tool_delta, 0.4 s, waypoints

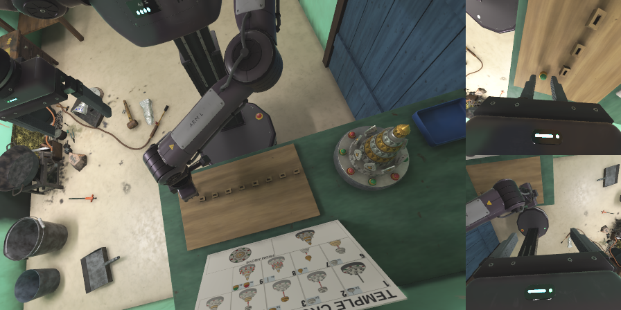R -360 322 197, 0 100 0, -97 0 -24, 110. L -288 737 137, -12 99 -7, 48 0 -88, 30. Base. Camera 778, -18 93 32, 98 19 0

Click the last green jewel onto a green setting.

R500500500500500500500 L502500514 B500500500
